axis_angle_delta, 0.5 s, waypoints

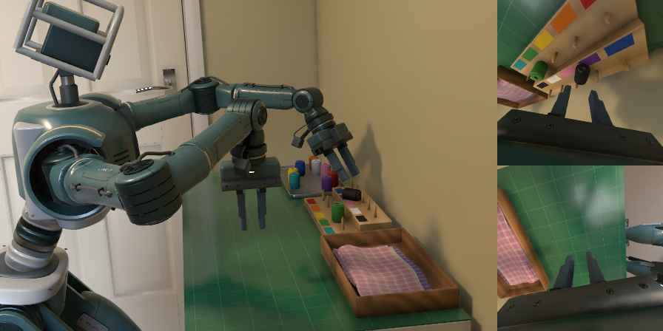R 380 -260 133, 0 0 -100, -100 1 0, 24. L 657 110 107, 38 -38 -84, 76 65 4, 35. Base. Camera 262 -1543 582, 9 96 -25, 99 -11 -6

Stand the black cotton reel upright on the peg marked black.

right position: 0.0 0.0 0.0
left position: 0.0 -0.1 -5.2; rotation: -0.38 0.45 0.81 4.1
